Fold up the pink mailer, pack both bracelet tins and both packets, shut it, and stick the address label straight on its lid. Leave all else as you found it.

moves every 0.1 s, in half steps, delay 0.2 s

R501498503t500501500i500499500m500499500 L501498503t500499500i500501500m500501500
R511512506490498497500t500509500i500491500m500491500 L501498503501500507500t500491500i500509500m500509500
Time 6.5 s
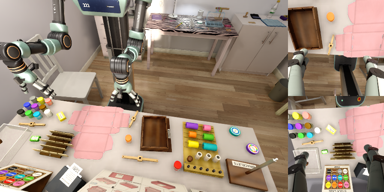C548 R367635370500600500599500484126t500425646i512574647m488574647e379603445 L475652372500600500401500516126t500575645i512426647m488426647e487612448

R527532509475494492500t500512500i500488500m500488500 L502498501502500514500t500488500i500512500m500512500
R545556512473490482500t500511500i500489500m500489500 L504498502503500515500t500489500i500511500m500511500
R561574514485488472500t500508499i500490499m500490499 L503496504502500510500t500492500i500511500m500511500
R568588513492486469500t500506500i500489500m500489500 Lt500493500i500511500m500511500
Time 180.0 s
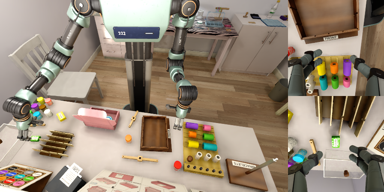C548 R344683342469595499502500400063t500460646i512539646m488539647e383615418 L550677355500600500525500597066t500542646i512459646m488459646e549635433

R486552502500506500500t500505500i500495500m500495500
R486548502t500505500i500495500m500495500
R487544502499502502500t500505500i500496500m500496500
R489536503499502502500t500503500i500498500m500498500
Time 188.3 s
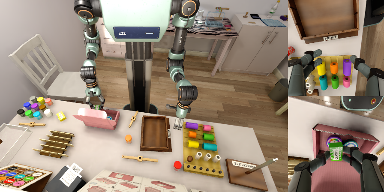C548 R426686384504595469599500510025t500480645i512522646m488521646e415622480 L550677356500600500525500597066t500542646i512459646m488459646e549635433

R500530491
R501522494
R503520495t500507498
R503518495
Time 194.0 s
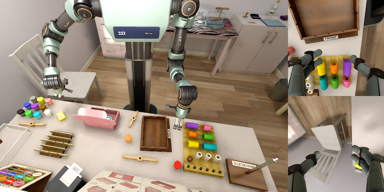C548 R362676411472581552459539418073t500454646i512544647m488544647e367600453 L550677355500600500525500597066t500542646i512459646m488459646e549635433

R518516392457540509500
R527516401461532505500
R526512424470524502500
R521508448478516502500
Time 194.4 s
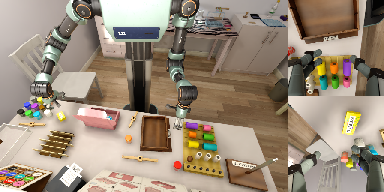C548 R362681387478592534432510428073t500454646i512544647m488544647e374610444 L550677355500600500525500597066t500542646i512459646m488459646e549635433

R512502472487508502500
hold
hold
hold
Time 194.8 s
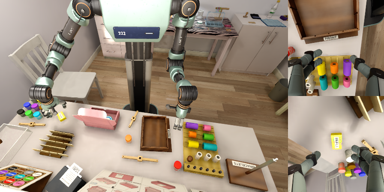C548 R366683377480595524424500435073t500454646i512544647m488544647e377613442 L550677355500600500525500597066t500542646i512459646m488459646e549635433

hold
hold
R496518507t500508500i500495500m500495500
R494540512t500510500
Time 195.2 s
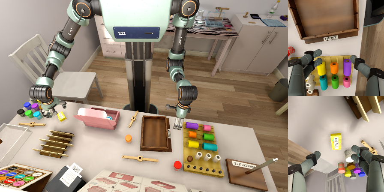C548 R366683377480595524425500434073t500454646i512544647m488544647e377613442 L550677355500600500525500597066t500542646i512459646m488459646e549635433

R493552514t500504500i500495500m500495500
R491550513t500504500i500495500m500495500
R492544511i500495500m500495500
R494536511t500504499i500498500m500498500
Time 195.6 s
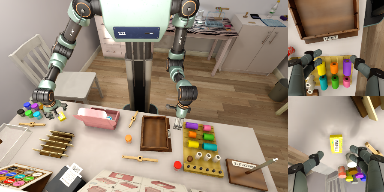C548 R364692379480595524425500434060t500462646i512539647m488539647e381616442 L550677355500600500525500597066t500542646i512459646m488459646e549635433

R495528509t500507498i500496499m500496499
R495526509t500500499i500498500m500498500
R496524507t500498500m500499500
R496522507t500497501
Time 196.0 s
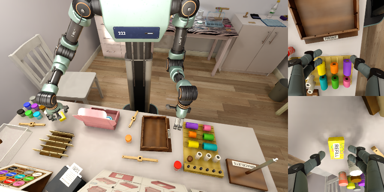C548 R362700381480595524425500434051t500467645i512535646m488535646e383619442 L550677355500600500525500597066t500542646i512459646m488459646e549635433

R497512505
hold
hold
Rt500504500i500496500m500496500
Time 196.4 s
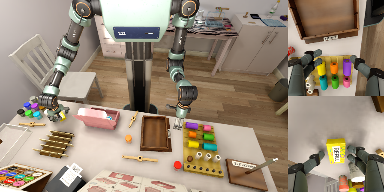C548 R362703382480595524425500434053t500464645i512535647m488535646e385619442 L550677355500600500525500597066t500542646i512459646m488459646e549635433

Rt500505500i500495500m500495500
Rt500505500i500495500
Rt500505500i500495500m500495500
Rt500505500i500495500m500495500
Rt500505500i500494500m500495500
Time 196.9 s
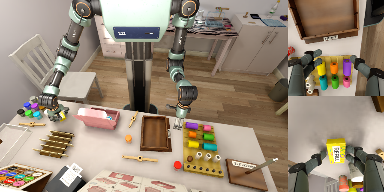C548 R362703382480595524425500434043t500470646i512530647m488530646e385619442 L550677355500600500525500597066t500542646i512459646m488459646e549635433

Rt500505500i500494500m500495500
Rt500501500i500494500m500495500
Rt500503499i500498499m500499500
Rt500506498i500496498m500497499
Rt500511497i500495498m500495498
Ri500494498
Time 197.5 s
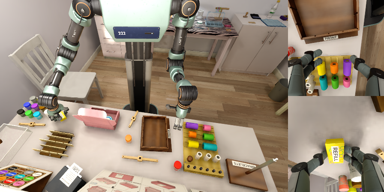C548 R362703382480595524425500434035t500473646i512525647m488525647e385619442 L550677355500600500525500597066t500542646i512459646m488459646e549635433

R502498501i500493499m500494499
hold
hold
Ri500493498
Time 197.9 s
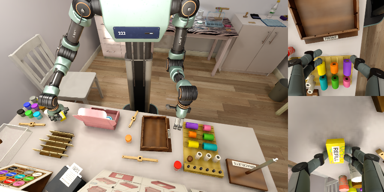C548 R362703382480595524425500434033t500475645i512525647m488525647e385619442 L550677355500600500525500597066t500542646i512459646m488459646e549635433

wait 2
R502496501
R502482501
R501466503
R501454503
